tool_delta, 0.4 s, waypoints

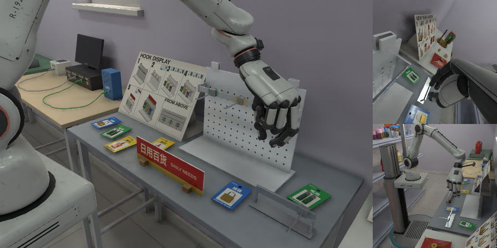R 219 343 653, -2 100 0, 72 1 -69, 16, tips 21 48 177, 33 85 178, 9 85 178, -14 57 93, -30 55 85. Base. Camera 542, 1 43 90, 100 -1 0

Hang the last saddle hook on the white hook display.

R442621584498502499499t500500500i500500500m500500500r500500499l500500500 B500500500
